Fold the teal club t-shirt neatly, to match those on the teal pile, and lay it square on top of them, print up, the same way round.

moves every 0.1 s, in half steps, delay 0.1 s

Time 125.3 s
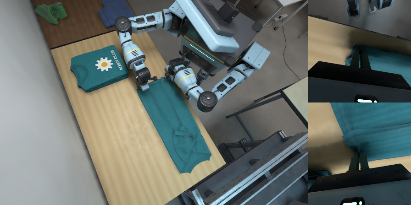C570 R505748357500600500547500412006e473678426 L555750383499600503546503412006e594682315

L502508496498500499500
hold
L502506496
hold
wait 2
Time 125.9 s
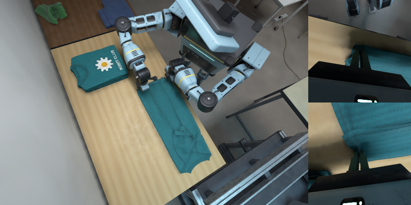C570 R505748357500600500547500412006e473678426 L556750382499600502546503412006e594682315

R501492498 L502498496
R503484495 L504488493
R505472491 L505476491498500499490
R506464489 L505464491
R507456488 L506454489498500499500
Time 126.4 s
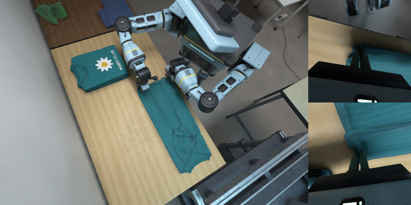C570 R506745356500600500547500412006e473677425 L556747381499600502547502412005e594680314

R509450484 L508446486
R509446480 L509444482498500499500
R511444479 L510442481
R511446479502500501500e507468474 L512444482
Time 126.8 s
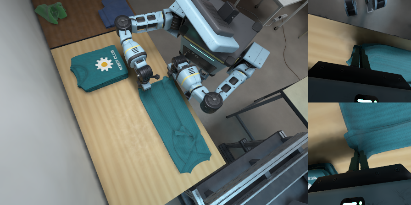C570 R507735353500600500547500412006e473673422 L558737378499600501547501412005e596674311

R511446479504500502500 L511444479503500499500e523464478
R512446477505500503500 L512444477504500500500
R513446475505500503500 L513444475505500503500
R513450475505500503500 L516448475505500503500
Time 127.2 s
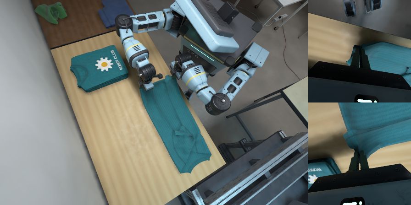C570 R510723348499600502547502412006e475666416 L560724374499600502547502412005e601667307

R514448474505500503500 L514446474505500503500
R515448472505500503500 L514448474504500502500
R514452474 L515450472504500502500
R512460477504500502500 L514456474504500502500
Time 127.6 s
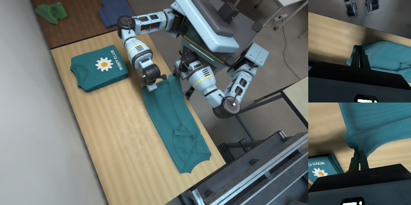C570 R513712343497600506547507412006e479660408 L563713368497600506547507412005e609662301

R511466479504500502500 L511464479504500500500
R509474484 L509474484
R506482489502500501500 L505482487502500501500
R503492495
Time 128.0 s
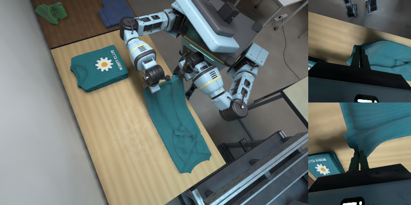C570 R515704338496600508546509412006e483657403 L566705363496600508547509412005e615659298

L501498498
R500500500
hold
hold
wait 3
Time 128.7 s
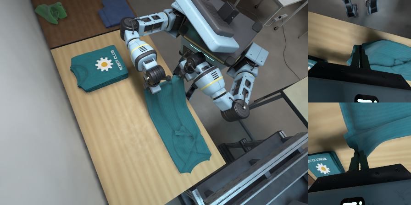C570 R516703337495600509546510412006e484656401 L566704362495600509547510412005e616659297

hold
B501503500
B503507500
B505511500
B507514500
B509517500
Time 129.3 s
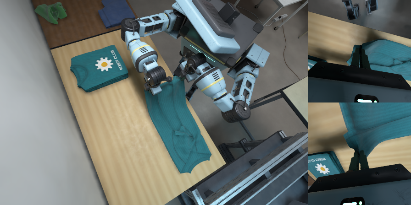C570 R517703335495600509546510412006e485656399 L568704360496600509547510412005e617659295

B510521500
B511524500
B512527500
B514529500
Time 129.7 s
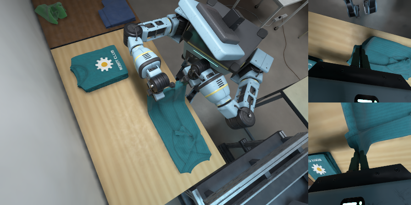C570 R521703327495600509546510412006e489656391 L572704352496600509547510412005e622659286

B515532500
B516534500
B517536500
B518537500
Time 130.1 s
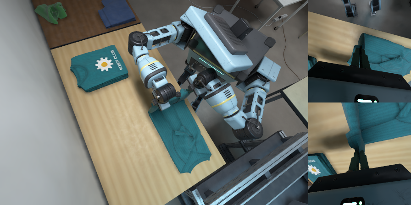C570 R528703313495600509546510412006e496656377 L579704338496600509547510412005e629659273

B518538500
B518539500
B518539500
B519539500
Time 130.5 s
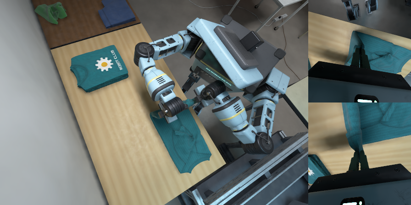C570 R537703297495600509546510412006e505656361 L588704322496600509547510412005e638659257

B519539500
B518538500
B517537500
B517536500
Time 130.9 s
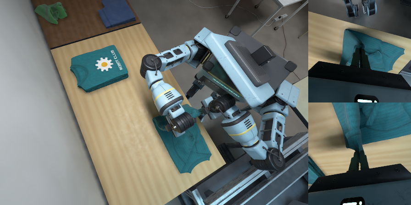C570 R546703281495600509546510412006e514656345 L596704306495600509547510412005e646659241

B516535500
B515532500
B514530500
B513527500
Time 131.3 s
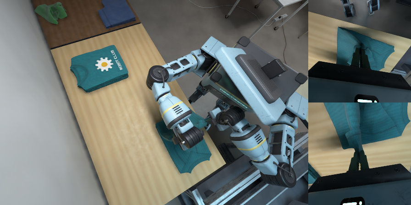C570 R554703266495599509546510412006e522656331 L604704291495600509547510412005e654659227

B512524500
B510521500
B508518500
B507515500
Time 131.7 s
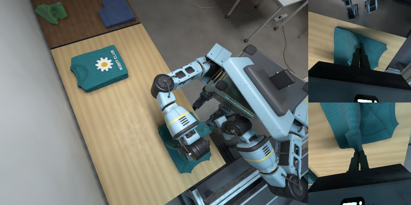C570 R559703256495599509546510412006e527656320 L610704281495600509547510412005e660659216

B505512500
B504508500
hold
hold
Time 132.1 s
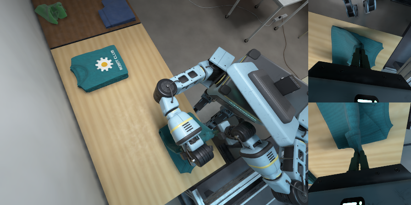C570 R562703251495599509546510412006e530656315 L613704276495600509547510412005e663659211

hold
hold
hold
hold
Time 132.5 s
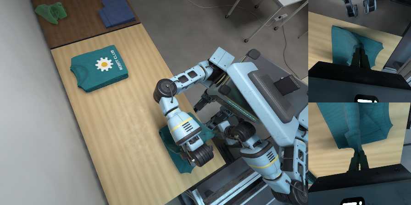C570 R562703251495600509546510412006e530656315 L613704276495600509547510412005e662659211

hold
hold
hold
hold
R503506495502500501500 L502504496502500501500
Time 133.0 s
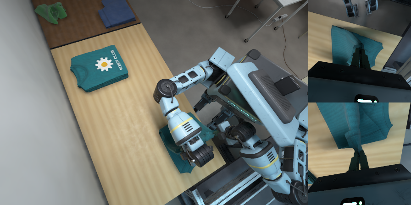C570 R562703251495600509546510412006e530656315 L613704276495600509547510412005e662659211

R506510489504500502500 L503510490504500502500
R509518484505500503500 L507518483505500503500
R511524479507500504500 L509524480509500505500
R513530475511500506500 L509530475511500506500
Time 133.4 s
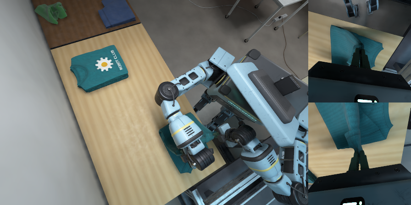C570 R563706248494599512546513412006e532657312 L614706273494599512547513413005e665662209

R513534471512500507500 L511534472511502506500
R513538471512500507500 L511536472512502507500
R513538471511500506500 L510538473512500507500
R514540474511500506500 L511538476512500507500
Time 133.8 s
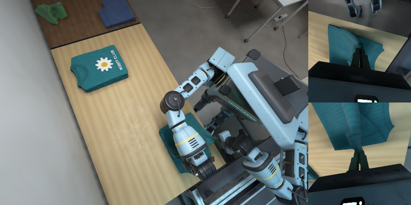C570 R566713242490597521545523414006e539660303 L615714268490597521545523414005e676670205

R513540475512500507500 L510538478511500508500
R512540477511498508500 L508540477511500508500
R512540477510498507500 L508540477511500506500
R512542477511500506500 L509540480511500506500
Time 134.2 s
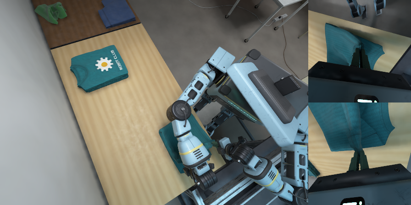C570 R569723236484594530544534417006e550666292 L618723262484594530544534417005e689681202

R510544478511500506500 L508540481511500506500
R509538482511500506490 L507538483511500506500
R508534486509500505500 L505534487509500505500
R506524489504500505500 L503524490507500504500
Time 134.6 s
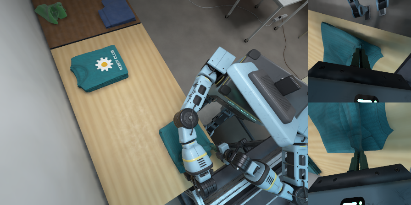C570 R571730233481591536543541419005e558670287 L619730259481591536543541419005e696686203

R504518493503500504500 L501516494
L502508496
R501504498
R500500500500500500500
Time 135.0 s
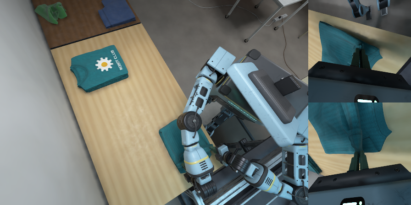C570 R571733231480590538542543420005e563673284 L619734257480590538542543420005e700689203

R500500500 L499500502502500501500
hold
hold
hold
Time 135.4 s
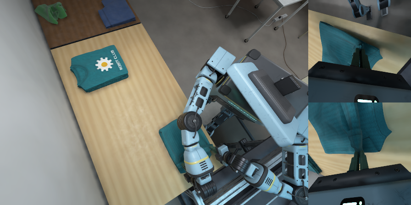C570 R572734231480590538542543420005e563673284 L619734258480590539542544420005e700689203

hold
hold
hold
hold
hold
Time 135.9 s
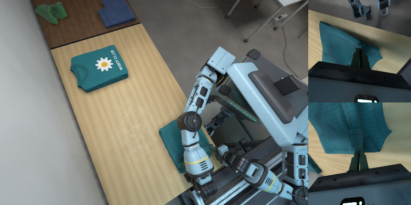C570 R571734231480590538542543420005e563673284 L619734258480590539542544420005e700689203

hold
hold
hold
hold
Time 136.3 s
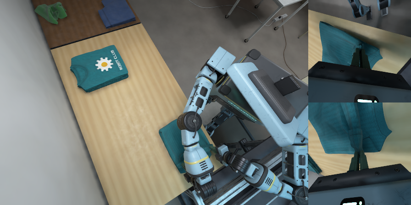C570 R571733231480590538542543420005e563673284 L619734258480590539542544420005e700689203

hold
hold
hold
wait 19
Le499486497
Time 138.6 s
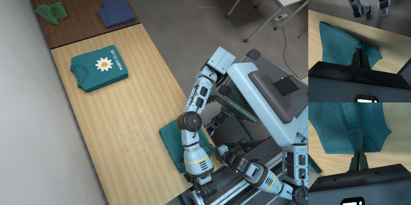C570 R571733231480590538542543420005e563673284 L619734258480590539542544420005e700689203

Le497468494
Le495458493
Le495452493
Le495450493
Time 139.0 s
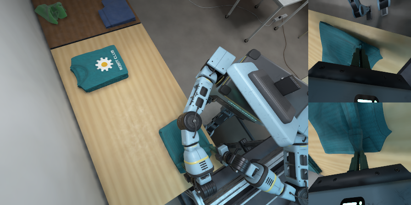C570 R571734231480590538542543420005e563673284 L619734258480590539542543420005e699683202

Re503494499 Le492450494
Le492460498
hold
hold
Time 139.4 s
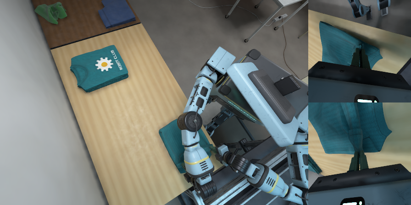C570 R571733231480590538542543420005e563672284 L619733258480590539542544420005e698673201

hold
hold
R501506498502500501500 L502506496502500501500
R503514495 L503514495505500503500
R505524491504500502500 L505522491509500505500
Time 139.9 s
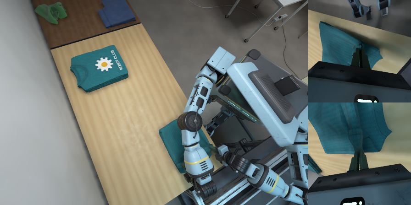C570 R571734231480590539542544420005e564673284 L619734258480590539542544421005e698673201

R503528490504500502500 L504526488510500507500
R505530491504500502500 L504530488511500508500
R505528491504500502500 L505528491512500507500
R504526493504500502500 L505524491509500505500
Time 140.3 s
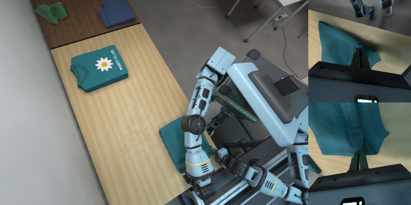C570 R572739229479589541541546422005e570677282 L620739255476586545540551424004e704679201

R503518495 L504518493507498504500
R502510496 L502510496
hold
hold
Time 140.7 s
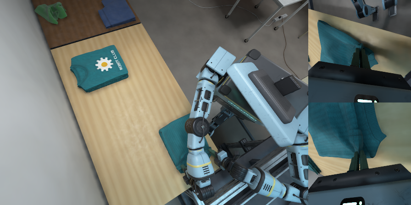C570 R573743228478588542541548422005e576680280 L621743254473583550539556427004e707682202

hold
R500496500502500501510 L500496500500502500510
R500492500502500501523 L500492500500502500524
R501490498 L500488500
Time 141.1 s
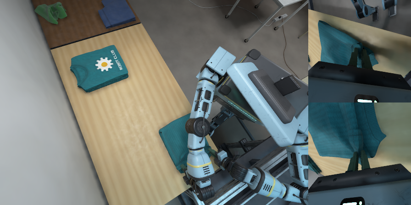C570 R573743228478588543541548423017e576680280 L621743254474583550538556427020e707682202

R501488498 L501488498
R502488496 L502490496
R502490496498500499500 L503490495
R502492496496500498500 L503490495496500498500
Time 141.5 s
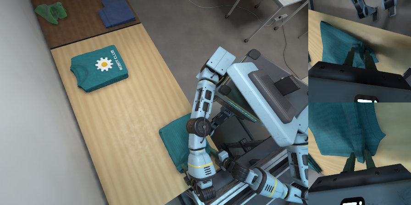C570 R573740228478588543541548423028e577679280 L621740254474583550538556427028e707681202

R502490496493500496500 L504488493493500496500
R504484493489500494500 L505482491488500493500e491470495
R505476491486500492500 L507476488484500491500
R506470489482500491500 L508470486481500490500
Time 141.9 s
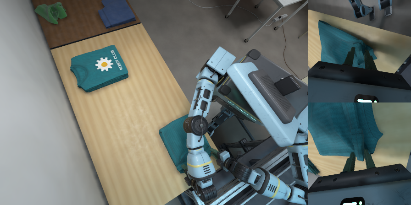C570 R574738226480591537542542420028e572677281 L622737252476587544540550423028e707678201

R506468489481500490500e452470517 L508468486479500489500
R506464489481500490500e457468518 L509464484479500489500
R506462489481500490500 L509464484479500489500
R506460489481500490500 L508462486479500489500
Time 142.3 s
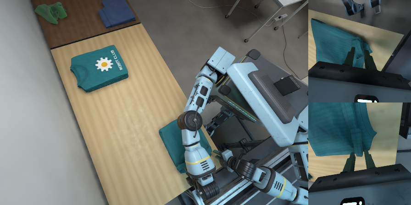C570 R575730224487596524545527415028e563670284 L624730248484594530544534417028e703669201

R506460489482500488500 L507460488480500487500
R505460491483500489500 L507460488480500487500
R504462493484500491500 L507462488481500490500
R504468493488500493500 L505470491486500492500
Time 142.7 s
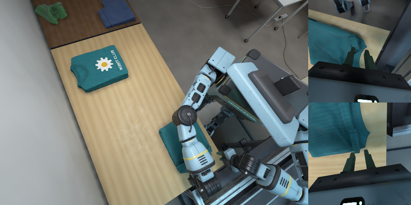C570 R576722222494599511547512412028e555666289 L625722246492599515546517413028e698661201

R502478496491500495500 L503478495491500495500
R501490498 L502490496495502497500
R501496498498500499500
L500500500
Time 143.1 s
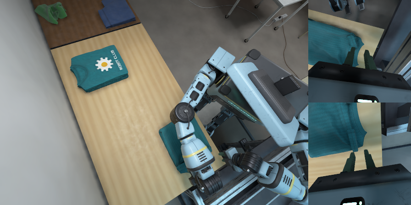C570 R577718221497600505547506412028e552664291 L626718244495599509546510412028e696656202

hold
hold
B499500493
B497499482
B494499468
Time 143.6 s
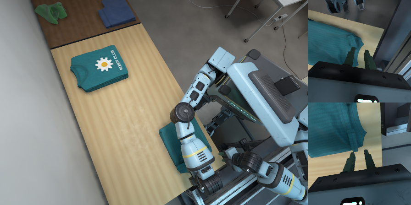C570 R576718222497600505547506412028e551664292 L625718245495599509545510411028e695656202

B492499457
B490499446
B489498437
B487498430
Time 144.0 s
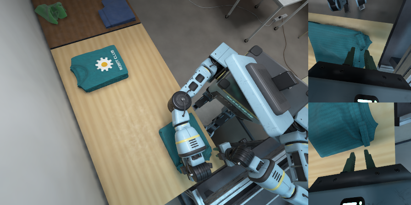C570 R565718235498600505536506407028e549664308 L616718252496599509534510407028e680656201

R499500502 B486498425
B486499423
B486499423
B487499426
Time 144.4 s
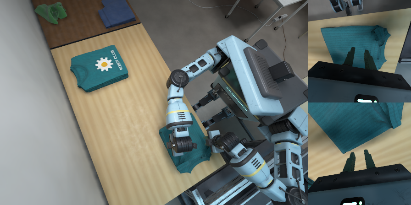C570 R548718264499600505514505401028e548664338 L602718269498600510513510401028e653656205

B488498431
B489498438
B490499447
B492499457
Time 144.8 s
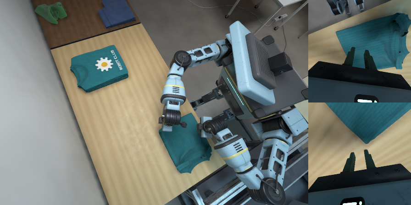C570 R539718293500600505493505400028e554664366 L593718287501600510492510401028e629656214

B495499469
B497500482
hold
hold
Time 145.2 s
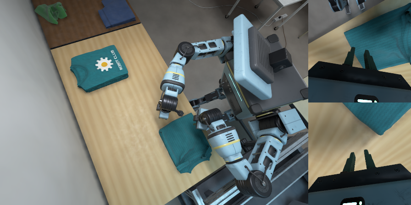C570 R537718307501600505484505401028e559664378 L589718296501600510482510402028e619656220

hold
hold
hold
hold
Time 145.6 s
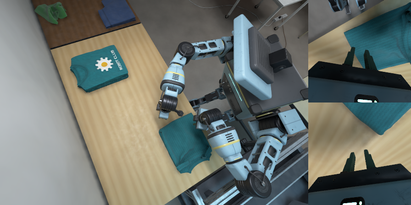C570 R537718307501600506484506401028e559664378 L590718296501599510482510402028e619656220

hold
E506498
E527491
E557481
E582473
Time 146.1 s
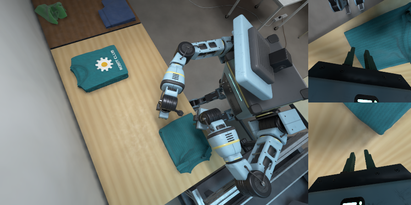C570 R537718307501600506484506402028e559664378 L590718296501599510482510402028e619656220

E591470
E576475
hold
hold
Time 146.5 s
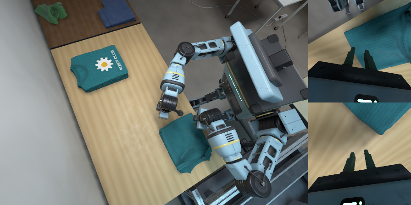C570 R537718307501600506484506402028e559664378 L590718296501599510482510402028e619656220

hold
hold
hold
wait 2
R500500513500498500500 L499500489500498500500
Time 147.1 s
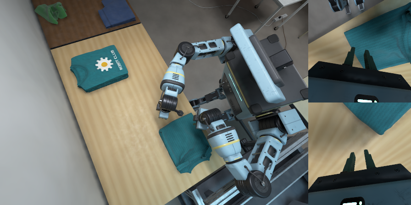C570 R537718307501600506484506402028e559664378 L590718296501599510482510402028e619656220

R500500527500494500503 L498500479498494499503
R503500540498490499500 L498500466498490499500
R506500550498488499504 L494500458496488501504
R508500559498486499500 L491500452496486501500
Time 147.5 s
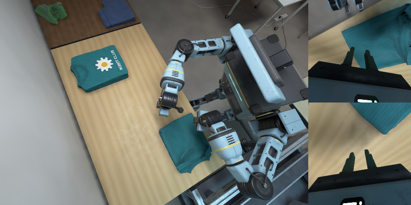C570 R537718312501600505488505401031e557664384 L589718292501600509486509401031e622656217

R512502564498484499503 L489502447496484501503
R518502566496480499500 L482502440494480498500
R524502566496478499503e497500580 L478502441494478498503
R528502560496476499500e500494569 L472504446492478500500
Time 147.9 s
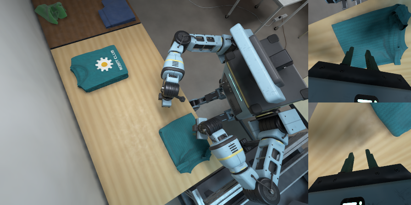C570 R540718325500600503500503400036e555665400 L586718280500600506499506400035e628657212

R535504552498476499500 L469504451492476500500
R542506540498478499500 L464504460494476500500e497492503
R550508529498480499504 L457506469496478501504
R561508518500480500500 L446508478498480501500
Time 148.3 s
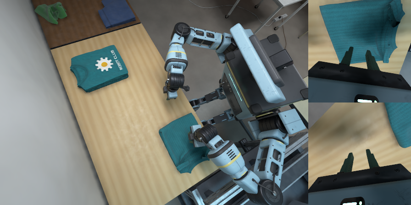C570 R547719337500600500517500401039e556665413 L580719270500600501516501401038e630657211

R573510507500480500500 L439510486498482499500
R581514493501482498500 L431512494500482500500
R584516483501482498500 L426514503499482502500
R583518474501482498500e495504459 L426518511499482502500
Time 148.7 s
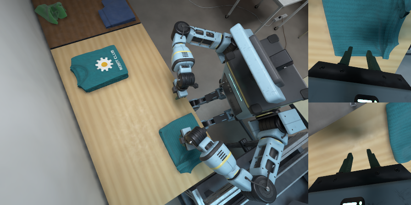C570 R562721338500600500531500405043e556667415 L567721267500600500530500405042e624658215

R577520466500482500503 L430520519500482500504
R562522460498484499500 L441522529500482500500e451508546
R549524454497486497500 L452522534498484501500e458504544
R539526451495492496500 L462526537496490501500e460510544
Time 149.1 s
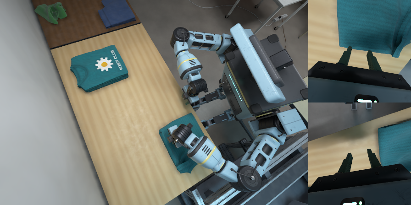C570 R578726331500600500544500410046e555669405 L552725271501600500543500410046e613660225

R536530450493498496500 L470532537492496498500e461514547
R533530451493500496500 L477532537493500496500e460512551
R528530456493500496500 L479532536493500496500
R523526463493500496500 L482528532494500498500
